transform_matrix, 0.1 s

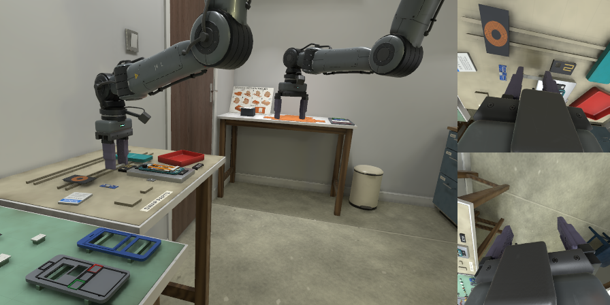R 462 -120 165, 0 0 -100, 0 -100 0, 94. L 310 485 43, 0 0 -100, 86 -51 0, 42. Base. Camera -489 376 268, 94 -26 -24, -25 -97 4
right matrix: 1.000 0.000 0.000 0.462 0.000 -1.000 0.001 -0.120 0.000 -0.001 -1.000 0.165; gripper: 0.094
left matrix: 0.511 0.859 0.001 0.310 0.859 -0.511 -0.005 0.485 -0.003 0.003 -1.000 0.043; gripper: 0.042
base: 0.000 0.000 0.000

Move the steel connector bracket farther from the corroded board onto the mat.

right matrix: 1.000 0.000 0.000 0.462 0.000 -1.000 0.000 -0.120 0.000 0.000 -1.000 0.165
left matrix: 0.509 0.861 0.001 0.307 0.861 -0.509 0.000 0.495 0.000 0.001 -1.000 0.024; gripper: 0.032
